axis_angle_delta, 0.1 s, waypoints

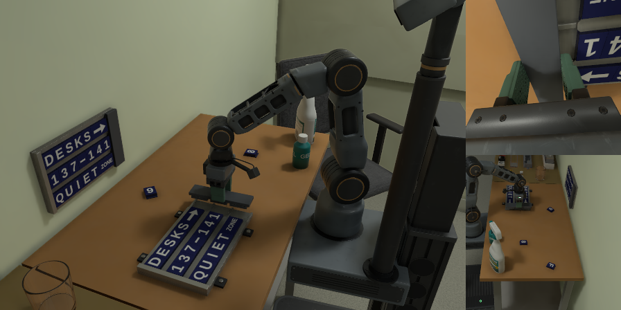R 391 114 61, 1 0 -100, 4 100 0, 45. Base. Camera 111 970 690, 24 -84 -49, -96 -27 0

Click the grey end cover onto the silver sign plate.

position: -0.4 2.0 -0.5; rotation: 0.16 0.15 -0.98 3.2; gripper: 3.5
base: 0.1 0.0 0.0
